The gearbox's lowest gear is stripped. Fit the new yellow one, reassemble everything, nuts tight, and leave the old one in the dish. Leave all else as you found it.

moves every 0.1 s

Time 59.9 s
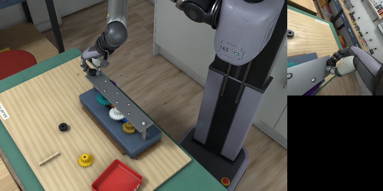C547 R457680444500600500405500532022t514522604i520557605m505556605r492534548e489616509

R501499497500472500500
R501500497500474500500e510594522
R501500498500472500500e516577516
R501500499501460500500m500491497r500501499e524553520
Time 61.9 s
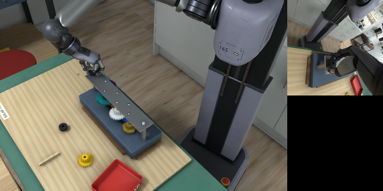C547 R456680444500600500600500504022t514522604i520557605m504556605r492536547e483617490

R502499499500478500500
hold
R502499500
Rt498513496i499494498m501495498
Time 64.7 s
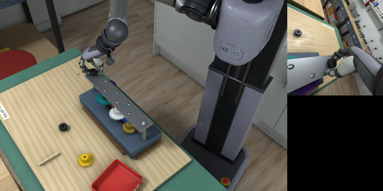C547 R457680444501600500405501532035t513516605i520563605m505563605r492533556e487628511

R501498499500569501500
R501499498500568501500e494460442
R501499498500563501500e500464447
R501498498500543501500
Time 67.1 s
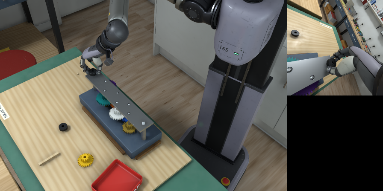C547 R457680444500600500403500522023t513521604i520557605m505557605r492534549e489622513

R501499498500477500500m500496499e509584519
R501500499500474500500r500501499e515574515
R501500500501461500500e524555521
R501500500501447500500e530543525
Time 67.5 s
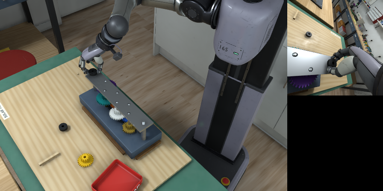C547 R457680443501600500401501488023t511522604i520557605m505558605r492535548e493648520

R500499502500437500500m500494498r499501499
R500499501500433500500
R500500501500432501500
R500499500500431501500
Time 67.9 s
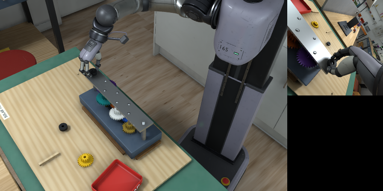C547 R457680444501600501431501428023t512522604i520558605m505558605r491536547e501657526

R500499500499431500500
R500499499499431500500
R501499499499431500500e472448482
R501499499499431500500
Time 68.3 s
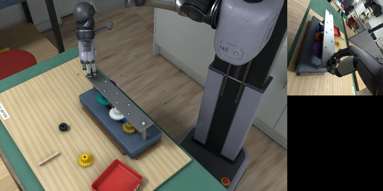C547 R456680444500600501517501402023t512522604i520558605m505558605r491536547e495647523

R501499499500431500500
R501498499500432500500
R501498499500432500500
R502499499499431500500
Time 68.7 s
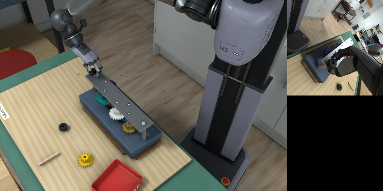C547 R456679444500600501578501438023t512522604i520558605m505558605r491536547e485623506

R502499499499431500500t502511497i499493498
R502499499500436499500t502510498i499494499
R502499499500457499500t501508499i499496499m500496499
R502499499500479500500
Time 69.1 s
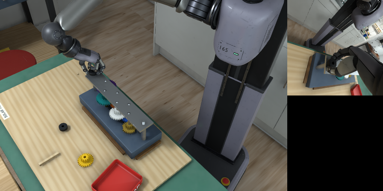C547 R456679444500600500598500518024t513521604i520558605m505557605r491536547e482617488

Rt499509498
Rt499510497i500495499
hold
Rt500507498i500497499m500498499
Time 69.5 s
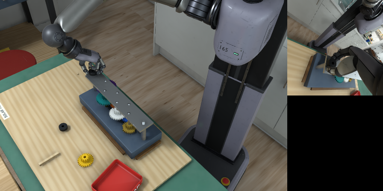C547 R456679444500600500597500523024t513521604i520558605m505557605r491536547e482617487

R501499500500501500500t500502500i499499500m500499500
R501499500500504500500t500499500i499501500m500501500
R501499500500509500500t500498500i499502500m500502500
R501499500500517500500t500497500i500504500m500504500
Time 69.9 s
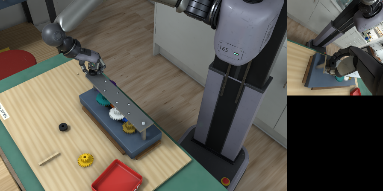C547 R456679444500600500599500516028t513519604i519560605m505559605r491536547e482617488

R501499500500535500500t500496500i500504500m500504500
R501499501500552501500t500496500r500499501
R501499501500563500500r500499504
R502499502500567500500m500501500r501498506
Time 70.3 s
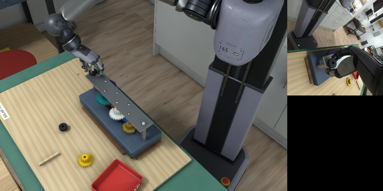C547 R456679444499600501590501456035t513515604i519563605m505563605r491535549e484619500

R503500500500568499500r501498505
R503500498499568500500r500499504e525573558
R502500496499568500500t499500500r500500503
R500498500499570500500i501500500
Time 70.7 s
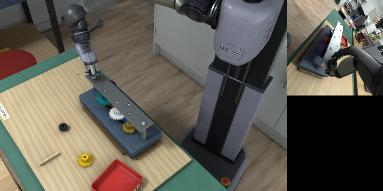C547 R457680444500600501529501404036t513515604i519563605m505563605r492534554e492640520

R500498501499570500500
R500498501499569500500e524531517
R500499500499569500500
R500499499499569501500
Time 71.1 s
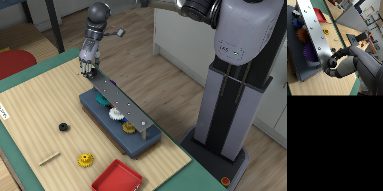C547 R457679444501600501448501414036t512515604i520563605m505563605r492534555e501653527

R500499498500569501500
R500498498500569501500
R500498498499569501500
R500499498499569502500
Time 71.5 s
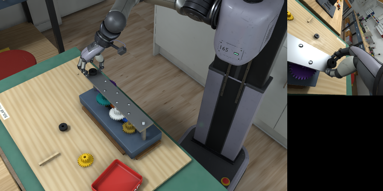C547 R457679444501600500402501481036t512515604i520563605m505563605r492534555e496645524

R500499499500569502500
R500499500500569501500e472432443
R500498499500569501500
R500498499500569501500
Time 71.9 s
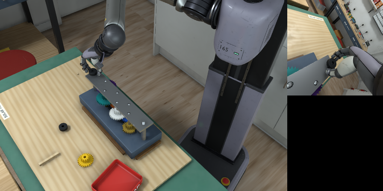C547 R457680444501600500414501551036t512515604i520563605m505563605r492534555e485623506

R501499498500568501500e494459441
R502498498500563501500e500464446
R501497499500543501500
R501497499500522501500
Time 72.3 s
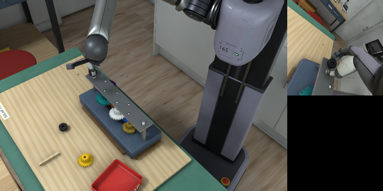C547 R456679444500600500474500597036t512515604i520563605m505563605r492534555e484611488

hold
hold
hold
R502499500500498500500t500505500i500495500m500495500e502495499
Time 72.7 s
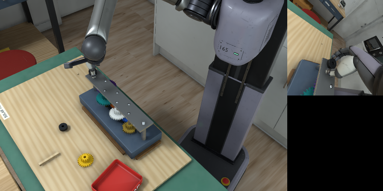C547 R456679444500600500477500597035t512515604i520563605m505563605r492534555e484610487

R502499500500497500500e503493499
Rt500505500i500495500m500495500
Rt500504500i500495500m500495500
Rt500504500i500499500m500495500
R501499499500499500500t500502499i499498499m500499499
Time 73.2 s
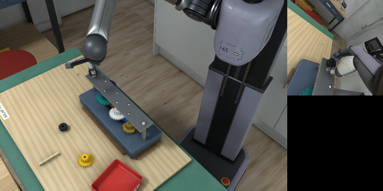C547 R457679444500600500475500597025t512520605i521558606m505557606r492534555e485608487

R501499499500494500500t501507498i499496499m500498498r500500499e502495501
R501499499500485500500t501512497i499494499m500495498r500500497
R501499500500467500500t501512497i499493498m500494498
R500499500500450500500t501512497e504504535
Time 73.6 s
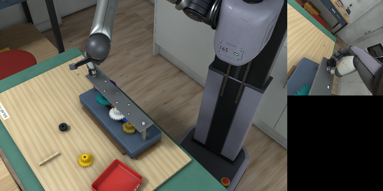C547 R457679444500600500458500591023t513521604i520557605m505558605r492534553e486607489

R500499501500438500500m500494498r500500498e504520552
R500499501500436500500i499494499r500500498
R501499500500447501500r500500498
R501499500500461501500
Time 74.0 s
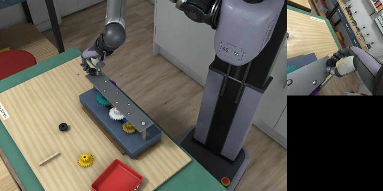C547 R456679444501600500408501540023t514520604i520557605m505556605r492534550e488615507

R501499499500471501500t499513497m500496499r500500498e506554534
R502499498501474500500
R502500498501476500500e509586518
R502500499500471499500m500495498r500501499e517574517
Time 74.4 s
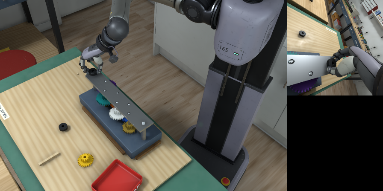C547 R457679444500600500400500507023t512521604i520557605m505557605r492534549e490639518

R502500499500457500500e526554522
R501500501500444500500
R501500502501435501500
R500500501500432501500t503511497m500493497r500501499
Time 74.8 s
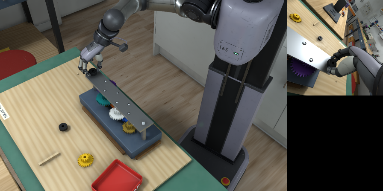C547 R457679444501600500409501458023t511522604i520557605m505558605r492535548e499656525

R500500500500432500500
R501499500500431500500
R501499500500431500500
R501499500499431500500e477459489
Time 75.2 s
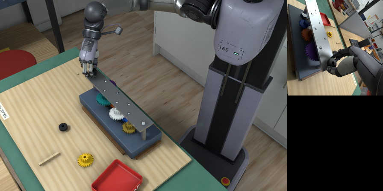C547 R456679444500600501480501402023t513522604i520558605m505558605r492536547e499655525

R501499499499431499500
R501499499500431499500
R501499500500431499500
R501498500500432500500
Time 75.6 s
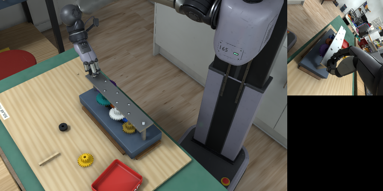C547 R456679444500600501559501420023t512522604i520557605m505557604r492536547e489633516

R501498499500432500500
R502499499500432500500
R502499499500431499500
R502499499500440499500
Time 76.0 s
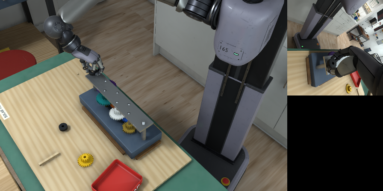C547 R456679444499600500599501489023t512522604i520557605m505557604r492536547e483618494

R502499499500461499500t500511497m500494499
R502499500500482500500
hold
hold
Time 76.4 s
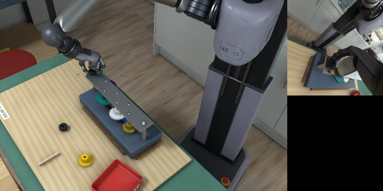C547 R456679444500600500597500523023t513521604i520557605m505557605r492536547e482616487

hold
R501499500500502500500t500507499i500496499m500497499
R501499500500504500500t500501500i500499500m500499500
R501499500500508500500t500499500i500501500m500501500
